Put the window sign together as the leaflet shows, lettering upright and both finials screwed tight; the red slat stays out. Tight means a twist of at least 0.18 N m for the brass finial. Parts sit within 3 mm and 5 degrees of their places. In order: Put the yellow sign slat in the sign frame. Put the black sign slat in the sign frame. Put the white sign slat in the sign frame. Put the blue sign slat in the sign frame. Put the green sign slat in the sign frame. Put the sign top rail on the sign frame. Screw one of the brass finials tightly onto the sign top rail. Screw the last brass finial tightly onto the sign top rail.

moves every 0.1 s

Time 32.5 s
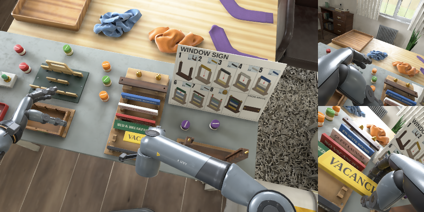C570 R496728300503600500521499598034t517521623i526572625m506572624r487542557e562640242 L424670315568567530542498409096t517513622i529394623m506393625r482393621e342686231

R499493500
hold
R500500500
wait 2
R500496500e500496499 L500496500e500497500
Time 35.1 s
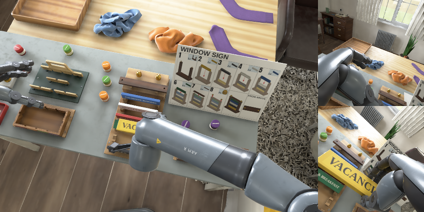C570 R496689300503600500521499598034t517521623i526572625m506572624r487542557e562602241 L424632315568567530542498409096t517513622i529394623m506393625r482393621e342648231

hold
Rt501520495m500491497r500501500
hold
L500499499
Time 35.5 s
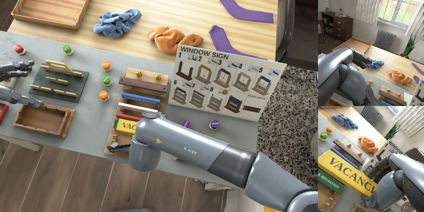C570 R496689301503600500521499598034t517521623i526572625m506572624r486543557e562602241 L424632315568567530542498409096t517513622i529394623m506393625r482393621e342648231

R500499500501502501500
R500499500501505501500
R500499499502510501500
R500499499502514501500
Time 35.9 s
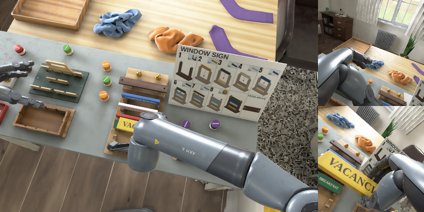C570 R496689300502600502529498596034t516521623i526572625m506572624r486543557e561602242 L424632315568567530542498409096t517513622i529394623m506393625r482393621e342648231

R501499499502516501500
R503498500502518501500
R506499499502519501500
R508499498501519500500
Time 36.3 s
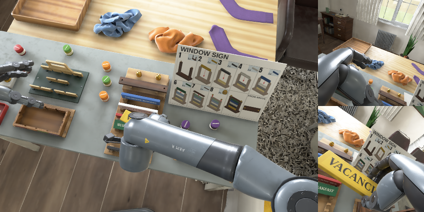C570 R497688300501600504553496585034t516521623i526572625m506572624r486543557e558602246 L424632315568567530542498409096t517513622i529394623m506393625r482393621e342648231

R510499498500519500500
R510500499500519500500
R510500499500518500500
R509500498499518500500t503520495m500491498e493499507
